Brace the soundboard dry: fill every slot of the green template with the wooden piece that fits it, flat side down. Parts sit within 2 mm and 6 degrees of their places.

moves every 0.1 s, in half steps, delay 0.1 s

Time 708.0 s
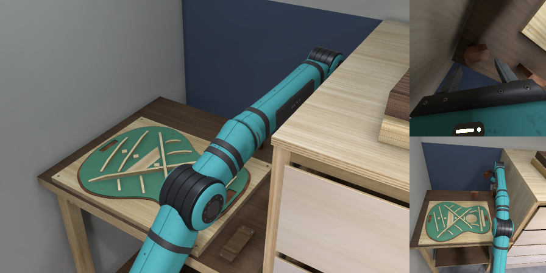C534 R576688532499600500401499485074

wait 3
R495496499
hold
hold
R497496499
R497496499
hold
hold
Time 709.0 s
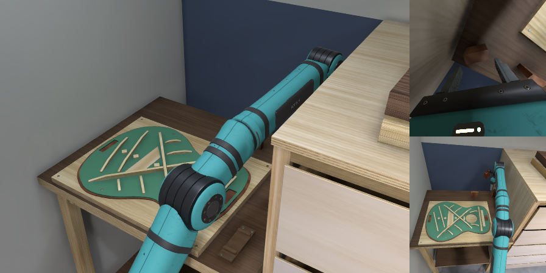C534 R576688533500600500401500485074

R496512498
R497528499
R497542499
R499546498
R498544497
R498536497
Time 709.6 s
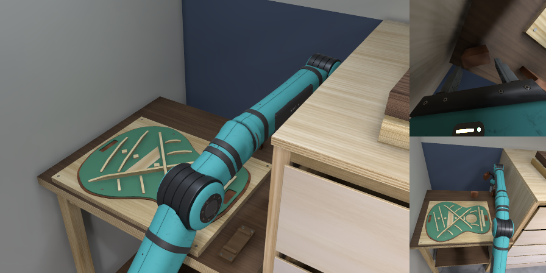C534 R576695533500600500401499485074

R496526498
R497516499
hold
hold
hold
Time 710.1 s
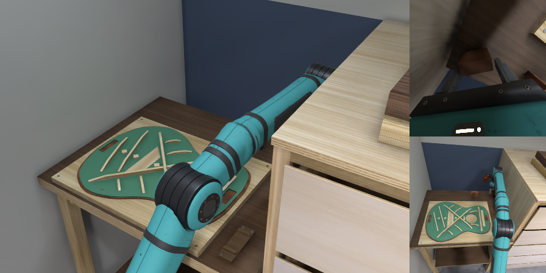C534 R576700533499600500401499485074

hold
R499496498502500499460
R499496498502500499460
R496496498500500500460
R496496498500500500490
R497496499500500500490
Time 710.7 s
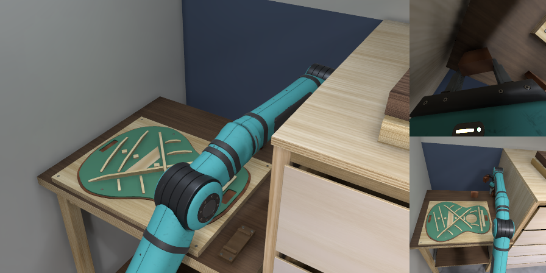C534 R576700533500600500401500485059

R499496498500500500490
hold
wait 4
R494482497
R489466493
R465442476501492497500
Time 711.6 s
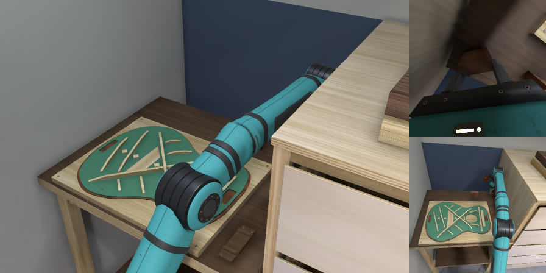C534 R576698532499600500401499485059

R440430457499482498500
R407432436500470500500
R386444421500462500500
R375464413500456500500
R370478409500454500500
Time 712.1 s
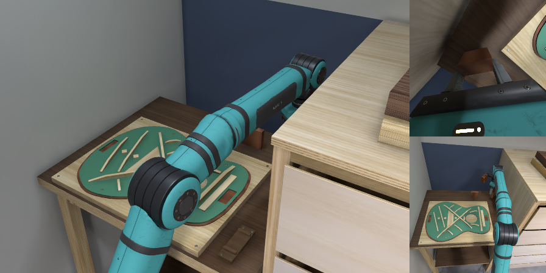C534 R558687520501600500406500465059

R367490408500454500500
R368494406501454502500
R366496407499454503500
R366496407498454501500
R367498408498456501500
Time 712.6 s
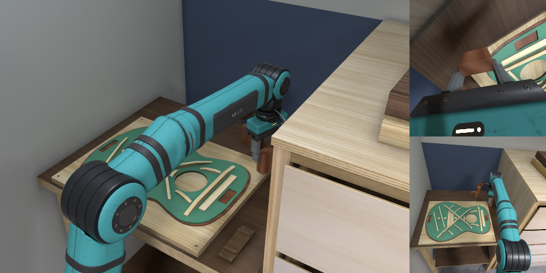C534 R533686503500600500422501438059

R372500408500456500500
R384508417500462500500
R404516431500468500500
R434524455499480503500
R463526476
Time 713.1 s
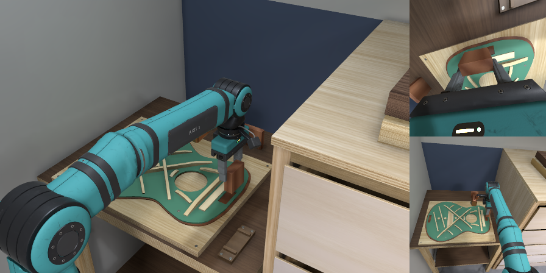C534 R509688486501600500442501418059

R484520489
R494508494500500500500
hold
hold
hold
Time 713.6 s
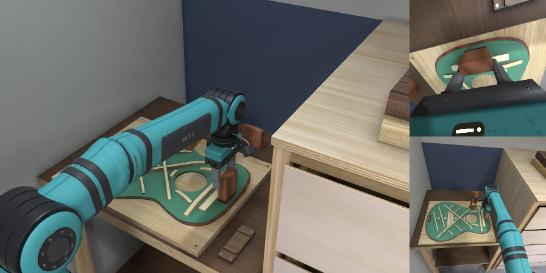C534 R506691484500600500445500417059

hold
hold
hold
R500498500
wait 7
R496502498
R496508498
R496512498
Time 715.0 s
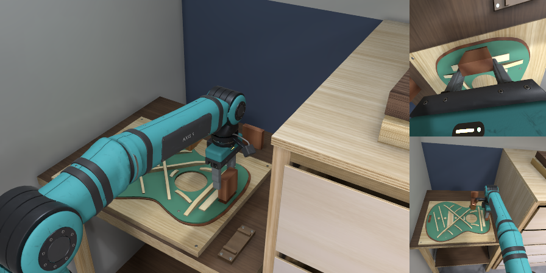C534 R506692484500600500444500417059

R499512498
R499510498
R499508498
R499506498
hold
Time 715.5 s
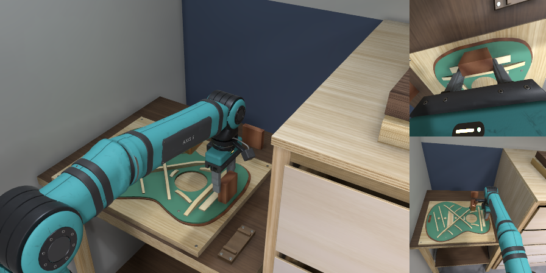C534 R506695484500600500444500417059

hold
R497500499500500500510
R497500499500500500508
hold
hold
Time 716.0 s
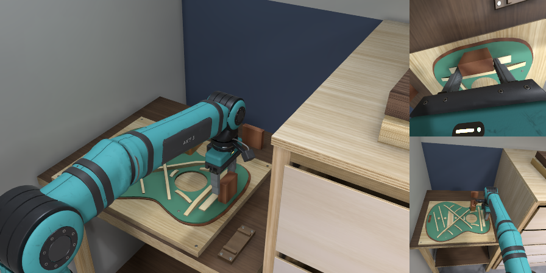C534 R506695484500600500444500417067

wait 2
R499482498
R499462498
R499426498
R500400504
R513408539
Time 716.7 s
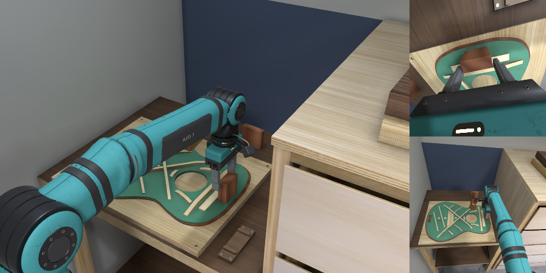C534 R506690484500600500444500417067

R528436579500500500465
R544470618
R551488639
R554496647500502500500
R555498649
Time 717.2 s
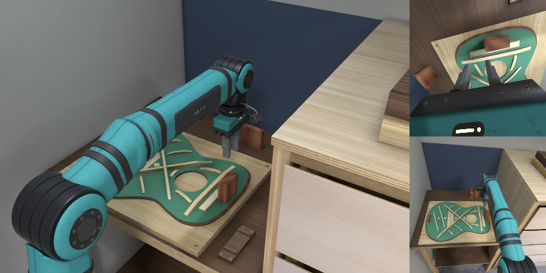C534 R513677500500600500444500417032

R556500650
R556502650502502499500
R555510649
R552520644
R546534626
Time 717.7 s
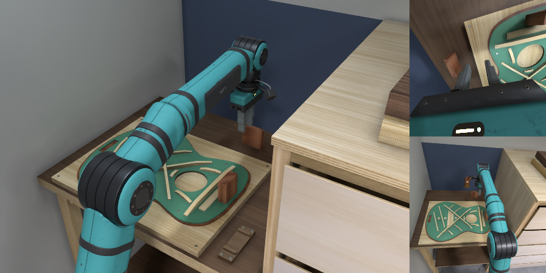C534 R525677531500600500443500418032

R537544603
R523546567
R511538535
R503524512
hold
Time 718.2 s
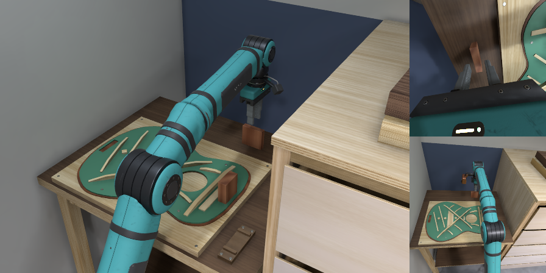C534 R532686551500600500443500418032

hold
hold
hold
hold
R497512499
R497528499
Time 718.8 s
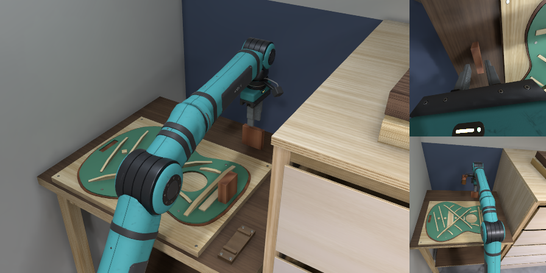C534 R533687552500600500443500418032

R496542498
R496546498
R496542498
R497536499
R497526499
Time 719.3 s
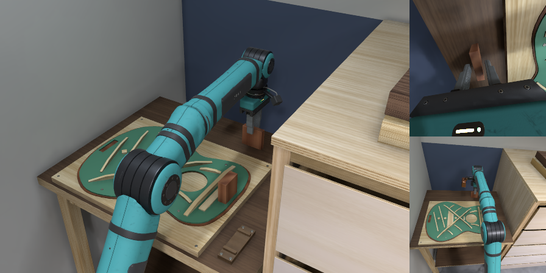C534 R532696552500600500443500418032

R499516498500502500500
hold
R499500498
hold
hold
